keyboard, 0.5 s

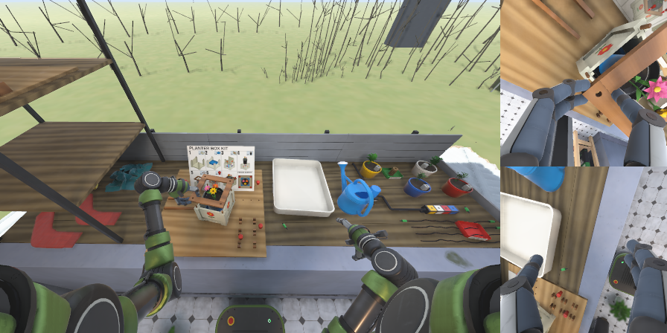R 389 673 258, 18 91 37, 29 31 -90, 124, tips 0 -71 145, 12 70 147, -12 70 147. L -302 709 454, 12 99 9, 84 -15 52, 31, tips 0 48 146, 12 0 140, -12 0 140. Base. Head 0 46. Camera 928, 0 72 70, 100 0 0

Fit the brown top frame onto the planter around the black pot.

R> x1 L> f24 x14
